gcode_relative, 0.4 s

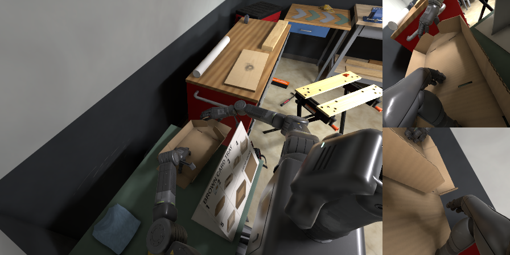R 441 -571 816, 49 -10 -87, 74 57 35, 96, tips 11 -16 121, 21 104 125, 4 106 125, -12 107 121, -28 103 103. L 444 -231 817, 0 -2 -100, -8 100 -2, 96, tips 15 13 122, 21 -105 124, 6 -103 126, -12 -107 122, -28 -105 102. Base. Camera 167 184 1689, 31 -57 -76, -89 -46 -2

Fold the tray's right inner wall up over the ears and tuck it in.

T1 G91 G1 X4.2 Y22.7 Z0.1 A0.0 B0.0 C0.0 S89.4
T1 M100 (thumb) 3.0 1.8 1.5
T2 G91 G1 X2.6 Y5.6 Z1.7 A0.2 B0.1 C-2.0 S96.0
T2 M100 (middle) -2.4 -2.1 -0.9
